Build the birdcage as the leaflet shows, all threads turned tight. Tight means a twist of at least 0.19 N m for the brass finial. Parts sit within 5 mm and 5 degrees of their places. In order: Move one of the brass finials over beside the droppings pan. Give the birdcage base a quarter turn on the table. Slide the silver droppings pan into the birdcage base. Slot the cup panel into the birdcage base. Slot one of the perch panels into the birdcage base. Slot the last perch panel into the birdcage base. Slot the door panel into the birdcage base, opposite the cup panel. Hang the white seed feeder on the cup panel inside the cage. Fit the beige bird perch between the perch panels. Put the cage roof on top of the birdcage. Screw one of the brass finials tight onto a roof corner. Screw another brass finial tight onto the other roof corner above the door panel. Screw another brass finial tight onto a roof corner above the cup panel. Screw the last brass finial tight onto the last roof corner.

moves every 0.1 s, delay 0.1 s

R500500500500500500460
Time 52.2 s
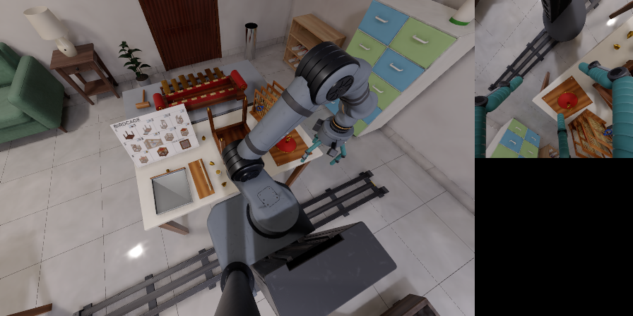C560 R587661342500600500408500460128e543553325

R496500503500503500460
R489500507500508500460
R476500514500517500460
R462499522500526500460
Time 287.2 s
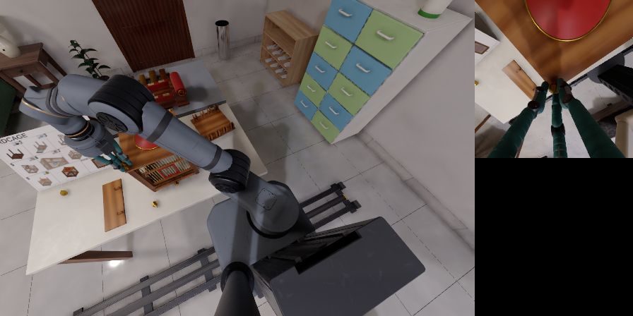C560 R389646325500600499585500552023e445560312

R499502498
R500502498
R501502498
R502502498
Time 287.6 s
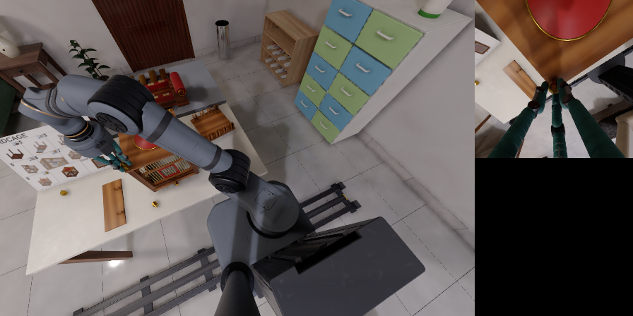C560 R389646325499600500585501552023e445560311

R503502499
R502501501
R503501501
R503501502
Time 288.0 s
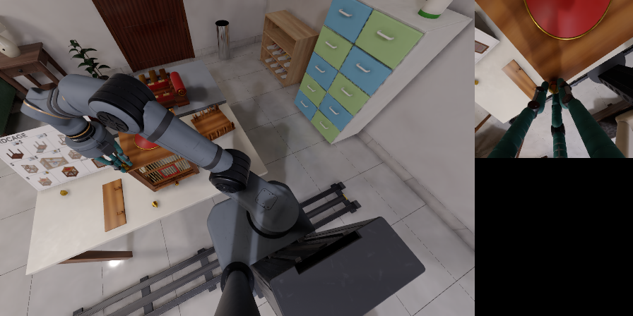C560 R390646324499600499585501552023e446560312

R503502503
R502502503
R501502504
R500501504
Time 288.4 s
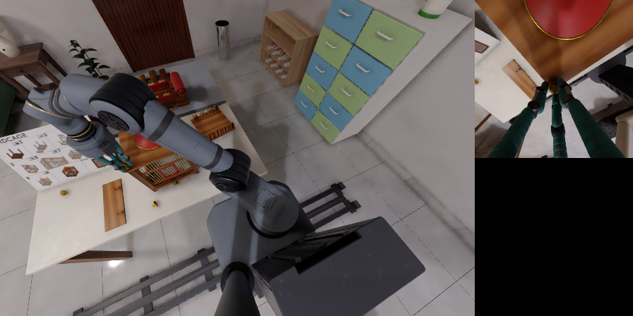C560 R390646325499600499585501552023e446560312

R499501504501500500500
R499502504
hold
hold
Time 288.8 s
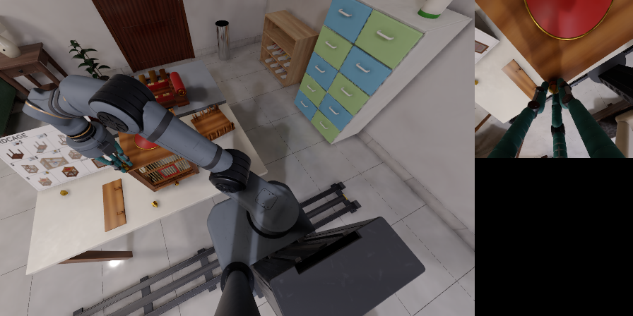C560 R389647325499600499585501552023e445560312

hold
R500501503
R500501502501500500490
R500501502500512500500
R500501502500529500500
R500500502500541500500
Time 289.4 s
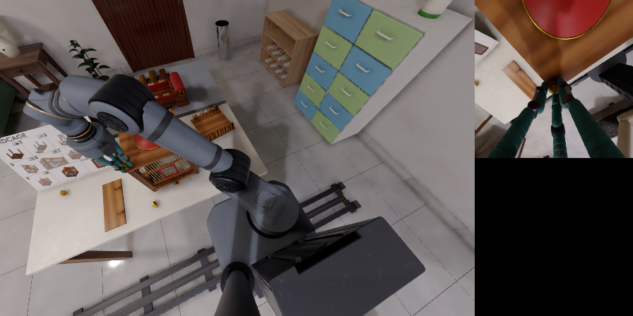C560 R389647325499600499589501546023e445560312

R500500503500548500500
R500501503500551500500
R499501502500552499500
R499502502500552499500
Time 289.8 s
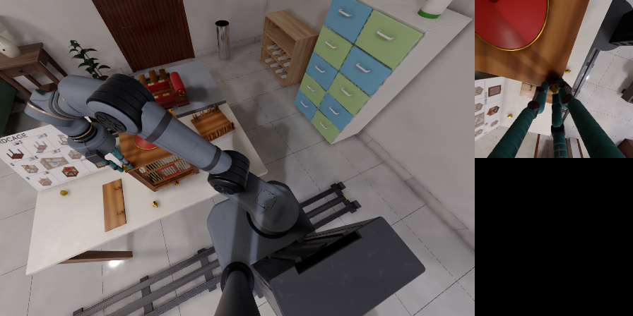C560 R389648325499600499598501481023e445559311

R499502502500551499500
R499502502500552500500
R499502502500552500500
R499502502499552500500
